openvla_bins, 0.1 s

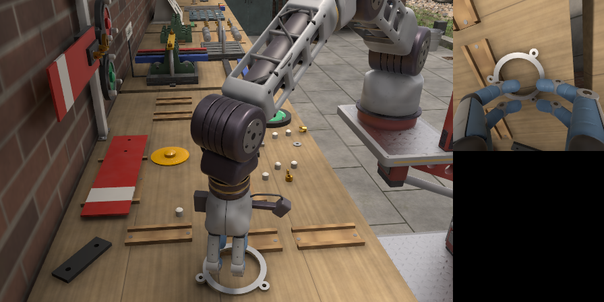R 6 177 665, 1 83 56, -13 55 -82, 22, tips 18 -19 131, 18 19 130, -18 20 130, -18 -19 130. Base. Camera 522, -1 -88 -47

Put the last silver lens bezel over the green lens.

128 135 128 128 128 128 45 128 128 128 128 128 128 128 128 128 128 128 128 128 128 128
